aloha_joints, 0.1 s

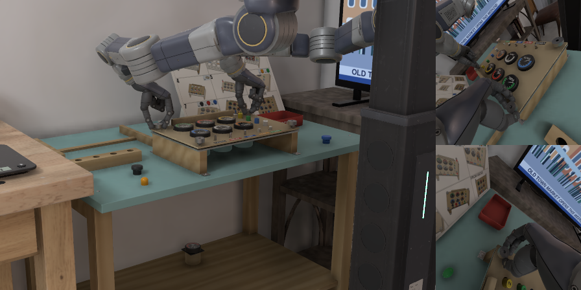R joints 7 73 -78 52 43 -115 132, 572 -157 89, -1 0 -100, -8 -100 1, 13, tips 10 32 123, 23 65 125, 6 55 122, -10 43 56, -22 42 51. L joints 20 75 -72 31 103 -95 -103, 581 162 89, -1 -1 -100, 38 92 -1, 17, tips 22 -29 125, 26 -65 126, 4 -58 124, -10 -43 56, -22 -42 51. Torso joints 573. Base. Camera -844 1020 500, 77 -58 -27, -60 -80 1
[0.352, 1.307, -1.249, 0.536, 1.799, -1.661, -1.802, 0.18, 0.022, -0.029, 0.125, 0.026, -0.065, 0.126, 0.004, -0.058, 0.124, -0.010, -0.043, 0.056, -0.022, -0.042, 0.051, 0.118, 1.266, -1.365, 0.904, 0.747, -2.013, 2.308, 0.14, 0.010, 0.032, 0.123, 0.023, 0.065, 0.125, 0.006, 0.055, 0.122, -0.010, 0.043, 0.056, -0.022, 0.042, 0.051, 0.573, 0.000, 0.000, 0.000]

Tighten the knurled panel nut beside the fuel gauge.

[0.350, 1.307, -1.250, 0.534, 1.798, -1.664, -1.805, 0.27, 0.020, -0.024, 0.124, 0.026, -0.071, 0.125, 0.004, -0.066, 0.124, -0.010, -0.043, 0.056, -0.022, -0.041, 0.052, 0.116, 1.272, -1.363, 0.892, 0.742, -1.999, 2.302, 0.26, 0.012, 0.025, 0.123, 0.023, 0.071, 0.125, 0.007, 0.066, 0.123, -0.010, 0.042, 0.057, -0.022, 0.041, 0.052, 0.573, 0.000, 0.000, 0.000]
